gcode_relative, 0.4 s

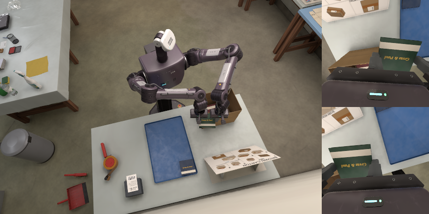R 468 69 295, 6 -3 -100, -44 -90 0, 0. L 524 183 294, 6 -4 -100, -44 -90 1, 0. Base. Camera 859 -253 1492, -45 10 -89, 40 91 -10

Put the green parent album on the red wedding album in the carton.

T1 G91 G1 X-0.1 Y-0.5 Z0.0 A-0.1 B0.0 C0.0 S0.0
T2 G91 G1 X-0.2 Y-0.4 Z0.1 A-0.1 B0.0 C0.0 S0.4
M100 (base) -60.9 48.0 11.2
